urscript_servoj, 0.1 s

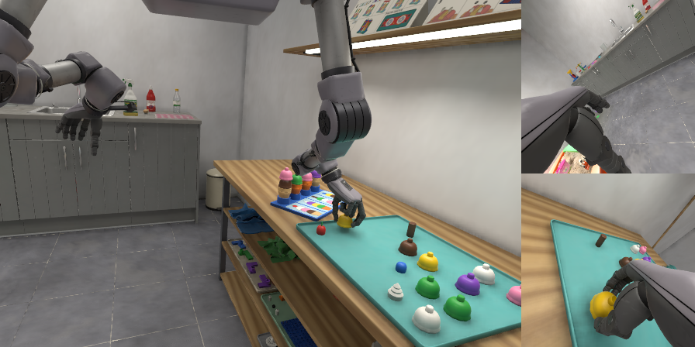R joints -18 12 81 -15 -88 136, 181 -458 820, 0 0 -100, -64 -76 0, 41, tips 15 18 124, 23 74 126, 5 74 125, -11 41 60, -27 39 55. L joints -30 23 132 157 76 -125, 312 333 1008, 9 21 -97, -76 -61 -21, 96, tips 15 12 123, 26 -105 124, 5 -106 125, -16 -106 122, -40 -102 103. Torso joints 662. Base. Camera -678 14 1211, 94 -20 -27, -19 -98 8
servoj([-0.3192, 0.2144, 1.4153, -0.2671, -1.5364, 2.3654]) # right
rq_move(145) # right
set_thumb([0.015, 0.018, 0.124]) # right
set_index([0.023, 0.074, 0.126]) # right
set_middle([0.005, 0.074, 0.125]) # right
set_ring([-0.011, 0.041, 0.060]) # right
set_little([-0.027, 0.039, 0.055]) # right
servoj([-0.5172, 0.4011, 2.3114, 2.7397, 1.3221, -2.1889]) # left
rq_move(0) # left
set_thumb([0.015, 0.012, 0.123]) # left
set_index([0.026, -0.105, 0.124]) # left
set_middle([0.005, -0.106, 0.125]) # left
set_ring([-0.016, -0.106, 0.122]) # left
set_little([-0.040, -0.102, 0.103]) # left
set_torso([0.662])
set_base([0.000, 0.000, 0.0000])

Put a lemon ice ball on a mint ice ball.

servoj([-0.2718, 0.2080, 1.4939, -0.2752, -1.6554, 2.3223]) # right
rq_move(185) # right
set_thumb([0.016, 0.023, 0.124]) # right
set_index([0.023, 0.071, 0.125]) # right
set_middle([0.005, 0.072, 0.125]) # right
set_little([-0.027, 0.039, 0.054]) # right
servoj([-0.5161, 0.4016, 2.3110, 2.7401, 1.3224, -2.1890]) # left
set_base([0.000, 0.000, -0.0002])
